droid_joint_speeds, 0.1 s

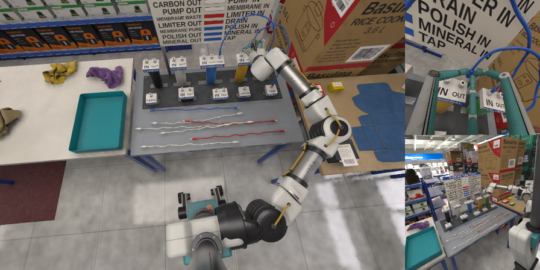R joints 110 55 -96 78 -136 45 -32, 896 -421 1046, 90 -23 -38, -25 -97 -1, 4, tips 0 -15 198, 5 4 196, -4 3 196. Torso joints 242. Base. Camera 157 -18 1738, 35 -5 -93, -16 -99 0

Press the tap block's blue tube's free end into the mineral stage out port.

[-0.03, 0.00, 0.01, 0.01, -0.03, 0.00, 0.03, 0.74, 0.000, 0.000, 0.000, 0.000, 0.000, 0.000, 0.000, 0.000, 0.000, 0.000, 0.000, 0.000, 0.00]
